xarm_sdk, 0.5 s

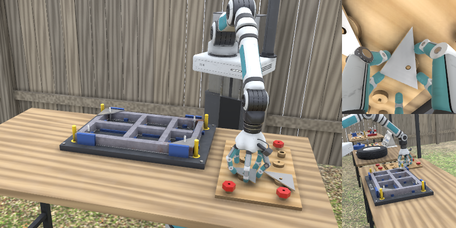R 581 402 12, -1 0 -100, 2 -100 0, 89, tips 0 -39 148, 52 -17 147, 26 36 146, -43 59 147, -37 -12 148. Base. Camera 1561 787 597, -76 -55 -35, -59 80 2
arm.set_servo_cartesian([581.0, 402.5, 11.7, 180.0, 0.3, 1.4])
arm.set_gripper_position(476)
arm.move_thumb(0.0, -38.7, 147.5)
arm.move_index(51.6, -16.9, 147.3)
arm.move_middle(26.4, 36.0, 146.2)
arm.move_ring(-43.2, 59.3, 146.6)
arm.move_little(-36.6, -12.0, 147.8)
base.move(0.0, 0.0, 0.0)

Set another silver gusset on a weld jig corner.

arm.set_servo_cartesian([580.7, 404.3, 8.3, 180.0, 0.3, 1.4])
arm.set_gripper_position(456)
arm.move_thumb(0.0, -34.5, 145.8)
arm.move_index(48.0, -17.3, 146.3)
arm.move_middle(24.9, 35.7, 146.0)
arm.move_ring(-43.5, 59.6, 146.5)
arm.move_little(-32.0, -11.7, 145.8)
base.move(0.0, 0.1, 0.0)
